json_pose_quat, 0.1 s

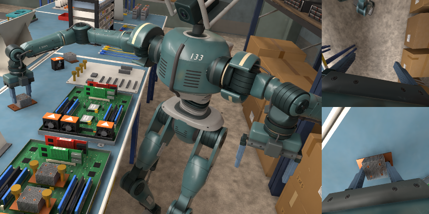R 402 -610 29, 1 0 -100, -100 0 -1, 56. L 351 408 219, 0 0 -100, -26 97 0, 110. Base. Camera 962 453 679, -74 -45 -50, -57 81 12
{"right": {"position": [0.402, -0.610, 0.029], "rotation": [0.002, -0.705, 0.709, -0.005], "gripper": 0.056}, "left": {"position": [0.351, 0.408, 0.219], "rotation": [0.001, 0.130, -0.991, 0.001], "gripper": 0.110}, "base": [0.000, 0.000, 0.000]}

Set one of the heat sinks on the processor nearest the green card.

{"right": {"position": [0.402, -0.610, 0.032], "gripper": 0.048}, "left": {"position": [0.351, 0.408, 0.218]}}
